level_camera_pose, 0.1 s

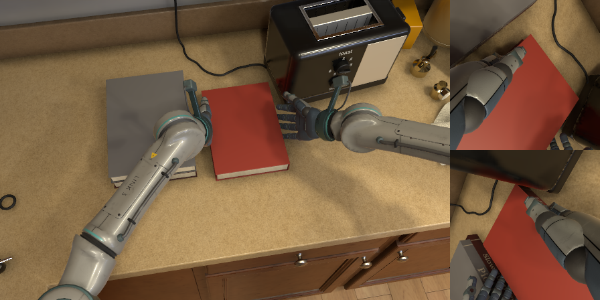R 85 780 526, -98 11 14, 17 79 58, 28, tips 55 104 74, 27 140 92, 3 153 93, -18 145 87, -41 123 78. L 21 787 529, 84 33 42, 51 -75 -43, 28, tips 56 -104 75, 26 -140 92, 3 -154 91, -19 -146 86, -41 -124 76. Camera 888, 0 87 49, 100 0 0
R521695381402511514517579558028t500500500i500500500m500500500r500500500l500500500 L505697382584533542551425457028t500500500i500500500m500500500r500500500l500500500

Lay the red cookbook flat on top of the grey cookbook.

R518689380401505512511581558013t500501500i499500500m499492510r498489512l500491510 L509691382586528542546423456013m500512513r500511513l500509511
